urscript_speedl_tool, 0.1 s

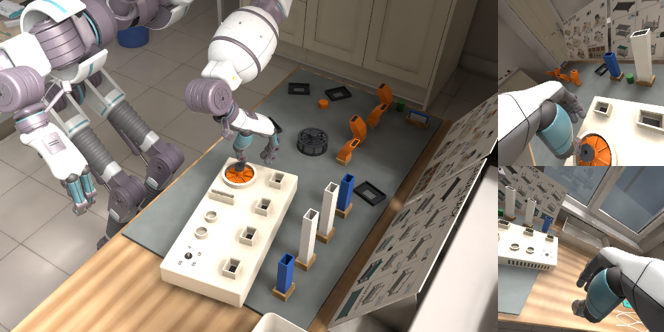R -352 841 812, 0 100 0, 66 0 -75, 28, tips 21 34 153, 29 82 154, 6 83 154. L 28 957 1062, -1 100 1, -89 0 -46, 34, tips 4 -34 150, 34 -88 155, 9 -89 154. Base. Camera 1077, 1 68 73, 100 -1 0

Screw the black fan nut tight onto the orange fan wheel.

speedl(in_tool([0.000, 0.000, 0.000, 0.00, 0.00, 0.00]), a=5) # right
rq_move(195) # right
set_thumb([0.000, 0.000, 0.000]) # right
set_index([0.000, 0.000, 0.000]) # right
set_middle([0.000, 0.000, 0.000]) # right
speedl(in_tool([-0.047, 0.083, 0.002, 0.00, 0.00, 0.00]), a=5) # left
rq_move(170) # left
set_thumb([0.020, 0.008, 0.003]) # left
set_index([0.000, 0.000, 0.000]) # left
set_middle([0.000, 0.000, 0.000]) # left
set_base([0.000, 0.000, 0.00])
